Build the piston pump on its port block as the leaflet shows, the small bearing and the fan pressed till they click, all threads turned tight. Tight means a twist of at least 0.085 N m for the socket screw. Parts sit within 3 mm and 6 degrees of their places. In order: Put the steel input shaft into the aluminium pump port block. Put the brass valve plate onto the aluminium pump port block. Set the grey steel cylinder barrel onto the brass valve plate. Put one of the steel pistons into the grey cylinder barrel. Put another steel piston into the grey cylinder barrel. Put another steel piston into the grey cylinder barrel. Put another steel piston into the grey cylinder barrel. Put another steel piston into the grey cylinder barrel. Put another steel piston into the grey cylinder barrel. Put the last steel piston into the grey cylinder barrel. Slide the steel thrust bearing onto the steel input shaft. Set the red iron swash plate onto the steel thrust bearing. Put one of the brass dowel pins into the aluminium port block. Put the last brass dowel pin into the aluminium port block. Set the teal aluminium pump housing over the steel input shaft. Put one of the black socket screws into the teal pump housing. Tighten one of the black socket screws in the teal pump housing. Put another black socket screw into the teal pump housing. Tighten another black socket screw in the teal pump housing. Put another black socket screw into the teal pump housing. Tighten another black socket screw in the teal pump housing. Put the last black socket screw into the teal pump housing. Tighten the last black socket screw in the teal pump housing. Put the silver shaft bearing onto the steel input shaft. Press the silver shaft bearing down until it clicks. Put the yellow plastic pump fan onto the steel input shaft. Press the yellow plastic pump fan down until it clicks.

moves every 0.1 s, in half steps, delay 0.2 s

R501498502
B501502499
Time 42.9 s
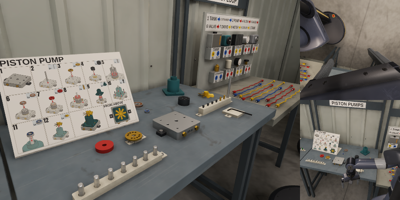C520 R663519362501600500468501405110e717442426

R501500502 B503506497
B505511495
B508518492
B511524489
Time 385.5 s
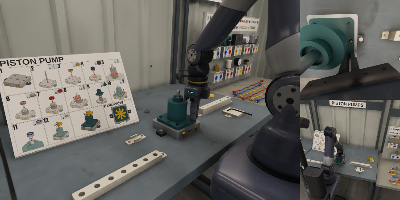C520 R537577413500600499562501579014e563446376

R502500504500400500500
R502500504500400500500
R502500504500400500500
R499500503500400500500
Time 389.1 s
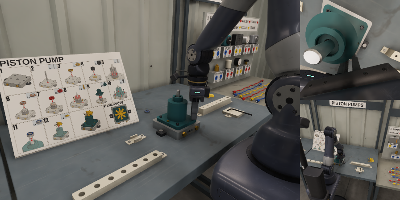C520 R537577413500600499509501600013e563447376

R499498503500412500487
R500498500500484500500
R502500499500560500500
R502500499501594502500
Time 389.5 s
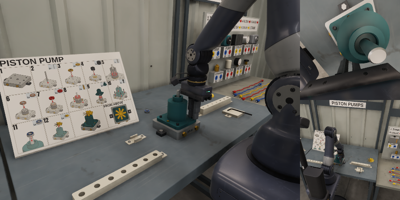C520 R537577414500600499441501581012e562447377

R501500497501600502500
R499500498500602500500
R499500498500602500500
R499500498500602500500
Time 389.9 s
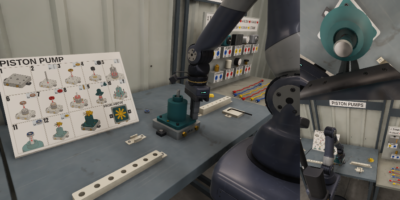C520 R538577413500600499493501600008e563447376

R497500499502588499510
R499500503502516499505
R502500504500442500500
R504498503498408501500
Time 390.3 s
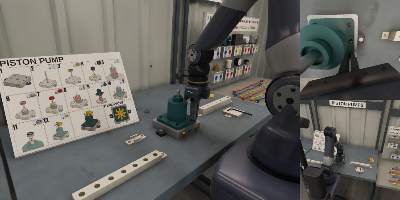C520 R537577413500600500562500579018e562446376

R504498503500400500500
R502500504500400500500
R499500503500400500500
R499500503500400500500
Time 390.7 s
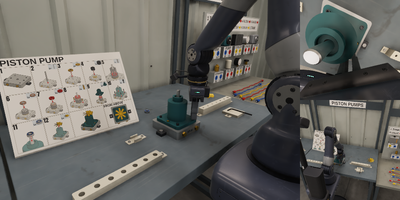C520 R538577414500600499509501600013e563447376

R499498503500412500487
R501498502500484500500
R502500499501560502500
R502500499501594502500
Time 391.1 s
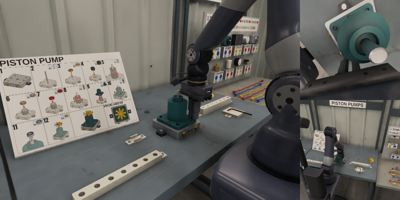C520 R537577414501600499441501581009e562447377

R501500497500602500500
R499498498500602500500
R499498498500600500500
R499498498500600500500
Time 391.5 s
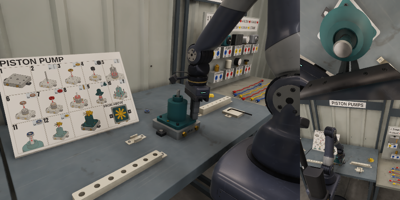C520 R538577413500600499504501600008e563447376

R497498499500594500500
R498498501500558500500
hold
hold
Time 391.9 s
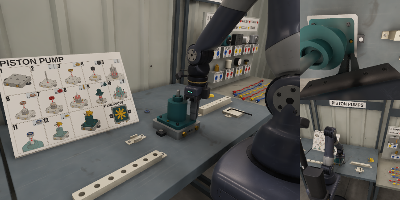C520 R537577412500600499567501574008e562446376

hold
R502498504501458502510
R503498505501416502505
R503500505500400500500
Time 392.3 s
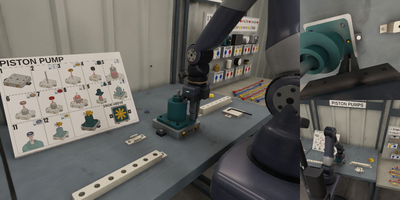C520 R537577412500600499569501572008e562446376

R502500504500400500500
R501500502500402500500
R501500502500402500500
R500500504500400500500
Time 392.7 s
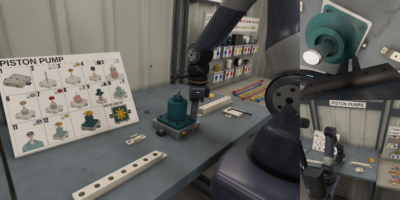C520 R537577414500600499508501600013e563447376

R500498504500414500487
R500498500500484500500
R501500497500558500500
R499500498501594502500
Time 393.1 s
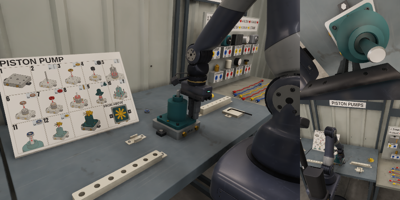C520 R537577414500600499441501581013e562447377

R499500498501602502500
R499500498500604500500
R497500499500604500500
R497500499502602499500
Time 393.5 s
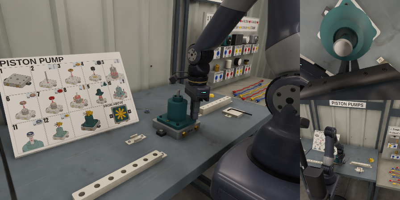C520 R538577413500600499493501600009e563447376

R497500499502590499510
R499500503501518502505
R502500504501442502500
R502498504500408500500
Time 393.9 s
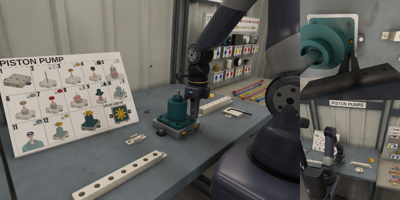C520 R537577413500600499562501579018e563446376

R502498504500402500500
R502500504500400500500
R502500504500400500500
R499500503500400500500
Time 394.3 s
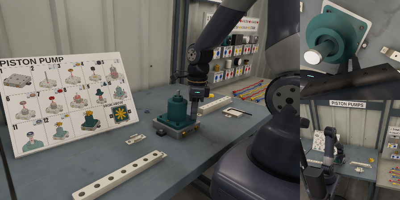C520 R537577413500600499509501600014e563447376

R499500503500414500486
R500500500500484500500
R502498499501558502500
R501498497501594502500
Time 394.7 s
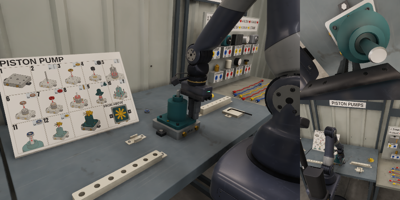C520 R537577414501600499441501581010e562447377

R501498497500600500500
R499498498500602500500
R499498498500600500500
R497498499500602500500
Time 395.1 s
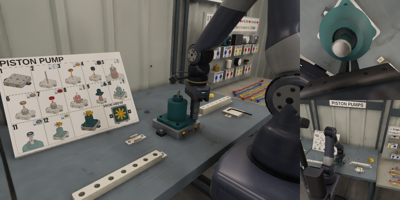C520 R538577413500600499503501600008e563447376

R497498499502586499510
R499498503502516499505
R502498504500442500500
R504500503500408500500
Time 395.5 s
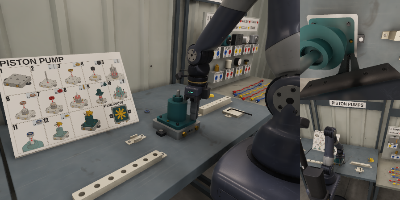C520 R537577413500600499562500578014e562446376

R502500504500400500500
R502500504500398500500
R500500504498400501500
R499500503498400501500
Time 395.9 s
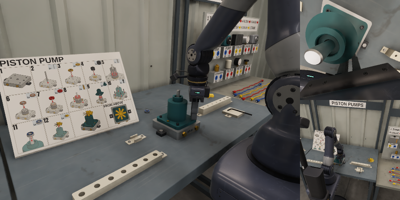C520 R537577413501600499508501600013e562447376

R499498503500414500487
R502498499500484500500
R500498500501560502500
R502498499501594502500
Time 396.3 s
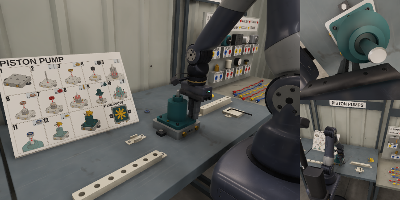C520 R537577414501600499441501581009e562447377

R501498497500600500500
R499498498500602500500
R499498498500600500500
R499498498500600500500
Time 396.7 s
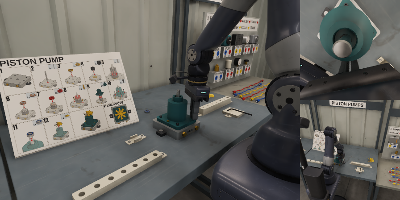C520 R538577413500600499504501600008e563447376

R497498499500588500510
R499498503502516499505
R502498504500440500500
R504500503500406500500
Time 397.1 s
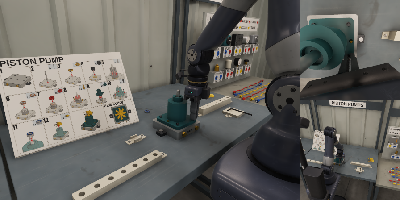C520 R537577413500600499562501578015e563446376

R504500503500402500500
R502500504500400500500
R500500504500400500500
R499500503500400500500
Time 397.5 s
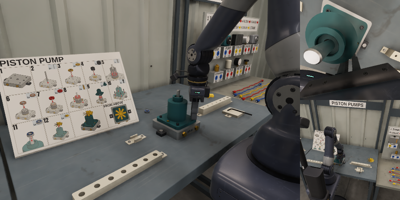C520 R538577414500600499499501600013e563447376

R499498503500414500487
R500498500500484500500
R500500500500560500500
R502500499500594500500
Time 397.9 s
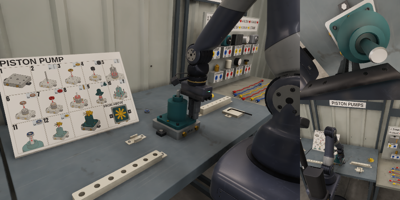C520 R537577414500600499441501581009e562447377

R501498497501600502500
R499498498501604502500
R499498498500602500500
R499498498500602500500
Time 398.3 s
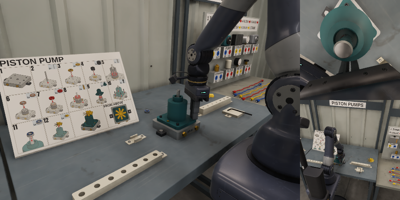C520 R538577413500600499493501600008e563447376

R497498499500588500510
R499498503502516499505
R500498504502442499500
R504500503500408500500
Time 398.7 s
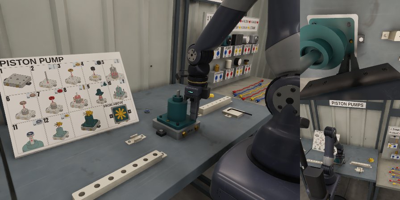C520 R537577413500600499561501579009e563446376

R504500503498400501500
R502500504500400500500
R500500504500400500500
R499500503500400500500
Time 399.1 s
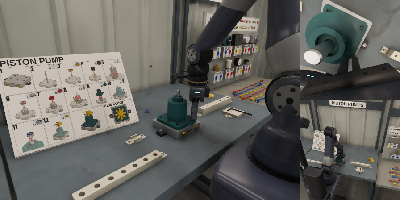C520 R538577413500600499508501600013e563447376

R499500503500416500487
R500498500500484500500
R504498498498558501500
R502498499501594502500
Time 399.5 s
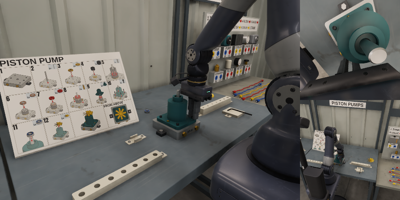C520 R537577414501600499440501580009e562447377

R501498497501602502500
R499498498500604500500
R499498498500600500500
R497498499500600500500
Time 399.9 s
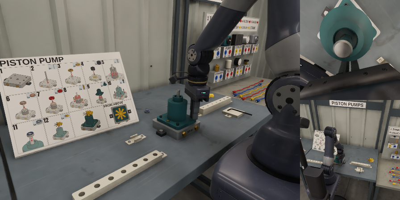C520 R538577413500600499494501600008e563447376

R497498499500594500500
R498498501502560499500
hold
hold
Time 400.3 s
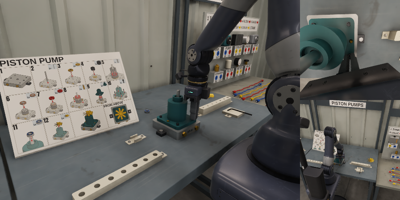C520 R537577412500600499562501578008e562447376

R499498503501500502500
hold
hold
R500498504500458500510
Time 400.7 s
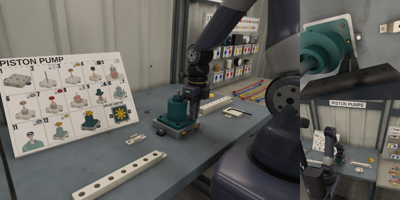C520 R537577412500600499570501572008e562446376

R503498505501416502505
R503498505501400502500
R502500504500400500500
R502500504500400500500
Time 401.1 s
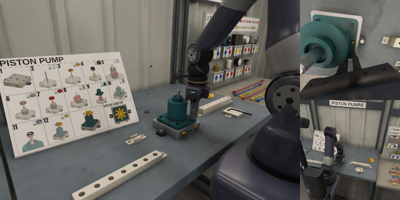C520 R537577413500600499527501596013e563446376

R501500502500400500500
R499498503500400500500
R499500503500414500487
R501500502500484500500
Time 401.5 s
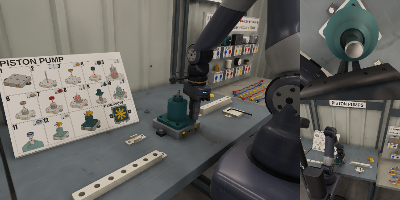C520 R537577414500600499462501592013e562447376

R504500498500560500500
R503498496500594500500
R502498495500600500500
R499498498501602502500
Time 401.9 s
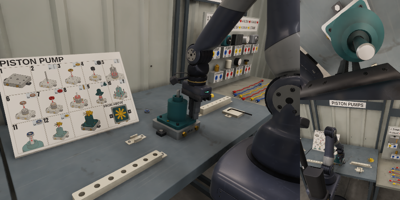C520 R538577414501600499466501594009e562447377

R497498499501600502500
R497498499500600500500
R497498499500588500510
R499498503502516499505
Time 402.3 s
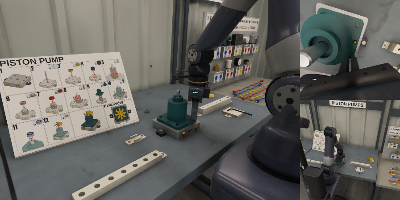C520 R538577413500600499549501587008e563447376

R502500504500440500500
R502500504500406500500
R502500504500402500500
R502498504500400500500
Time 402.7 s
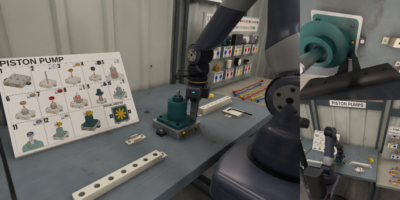C520 R537577413500600499536501593013e562447376

R500498504500400500500
R499500503501400502500
R499500503500414500487
R502500499500484500500
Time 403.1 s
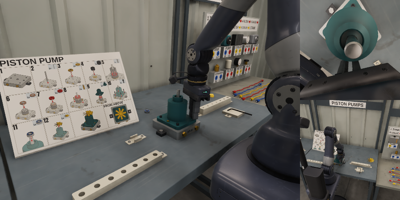C520 R537577414500600499462501592013e562447376

R501500497500558500500
R501500497500594500500
R499500498500602500500
R499500498501602502500
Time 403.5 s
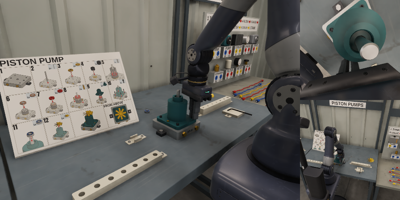C520 R538577414501600499465501594009e562447376

R499500498501602502500
R497500499500602500500
R497498499500588500510
R499498503501518502505
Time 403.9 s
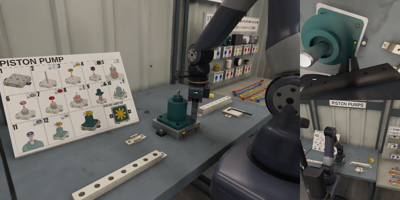C520 R538577413500600499540501592009e563446376

R502500504500444500500
R504500503500408500500
R502500504500400500500
R502500504500400500500
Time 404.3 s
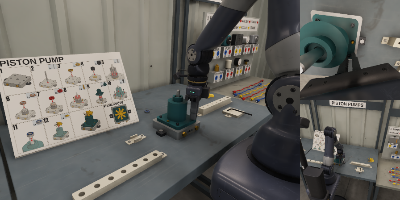C520 R537577413500600499536501593014e563446376

R499500503500400500500
R499498503500400500500
R499498503500414500486
R501500502500484500500
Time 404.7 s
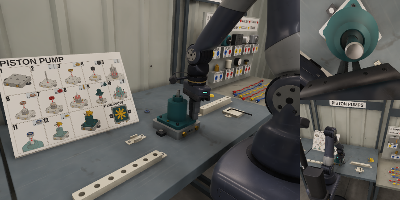C520 R537577414500600499462501593014e562447376

R502500499500560500500
R502500499501594502500
R501500497501602502500
R499500498500602500500
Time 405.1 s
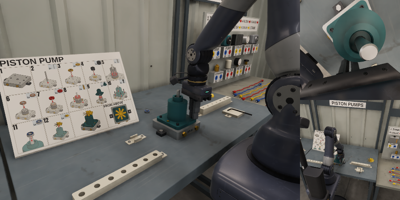C520 R538577414500600499466501594009e562447376

R499500498500602500500
R499500498500600500500
R497500499500588500510
R499500503500518500505
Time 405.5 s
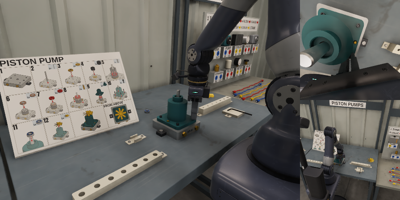C520 R537577413500600499540501592009e563446376

R502500504500442500500
R504500503500406500500
R502500504500402500500
R502500504501400502500
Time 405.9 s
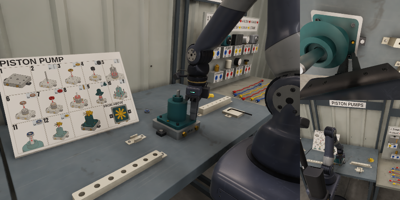C520 R537577413500600499536501593014e562447376

R502498504501400502500
R499498503500400500500
R499500503500414500486
R500500500500484500500
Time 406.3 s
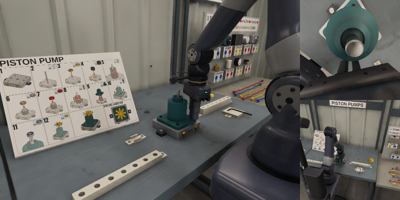C520 R537577414500600499462501592014e563447376

R504500498500560500500
R502498499500594500500
R501498497500600500500
R499498498500604500500
